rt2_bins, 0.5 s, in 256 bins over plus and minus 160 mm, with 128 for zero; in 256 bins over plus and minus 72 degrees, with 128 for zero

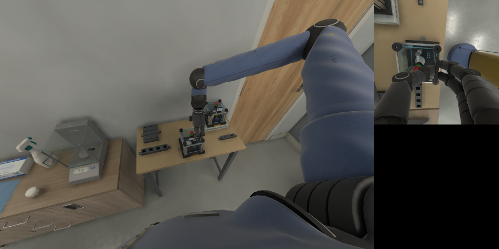R 588 -207 229, -8 -1 -100, -100 1 8, 2, tips 0 -13 176, 15 13 177, -15 11 178. Base. Head -14 48. Camera 133 -26 861, 65 -16 -75, -25 -97 0

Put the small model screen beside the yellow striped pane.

0 126 140 110 128 128 128 255 128 128 128 128 128 128 128 128 128 128 128 128 128 128
